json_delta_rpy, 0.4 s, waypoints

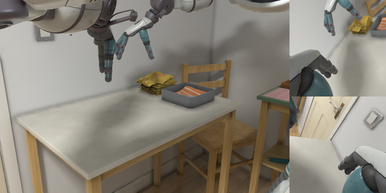R 663 -121 256, 1 0 -100, 77 64 0, 119, tips 21 -14 152, 30 130 154, 5 130 155. L 542 157 246, 1 0 -100, -77 64 -1, 119, tips 21 13 152, 30 -128 154, 6 -130 155. Camera -117 753 439, 61 -73 -30, -77 -64 0

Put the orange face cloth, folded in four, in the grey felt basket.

{"done": true}
